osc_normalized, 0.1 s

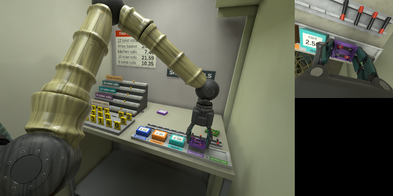R 220 -734 898, -1 0 -100, -62 -78 0, 65. Camera -212 -368 1249, 92 -26 -30, -26 -96 4

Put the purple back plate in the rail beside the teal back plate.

[0.001, 0.003, -0.034, 0.000, 0.000, -0.015, 0.00]
